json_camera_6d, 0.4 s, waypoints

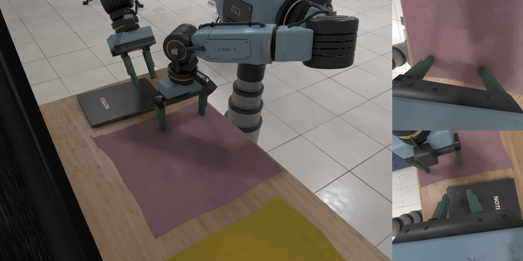R -138 -142 864, 30 93 19, -83 36 -43, 42. L -35 -33 850, -3 76 65, -83 34 -43, 110. Camera 545, 3 -76 -65
{"right": {"position": [-0.138, -0.142, 0.864], "rotation": [0.471, 0.027, -0.881, -0.828, 0.357, -0.432], "gripper": 0.042}, "left": {"position": [-0.035, -0.033, 0.850], "rotation": [0.554, 0.555, -0.621, -0.832, 0.344, -0.435], "gripper": 0.110}}

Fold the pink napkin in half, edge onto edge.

{"right": {"position": [-0.126, -0.127, 0.847], "rotation": [0.478, 0.047, -0.877, -0.828, 0.357, -0.432], "gripper": 0.042}, "left": {"position": [-0.014, -0.024, 0.793], "rotation": [0.554, 0.555, -0.621, -0.832, 0.348, -0.431], "gripper": 0.069}}
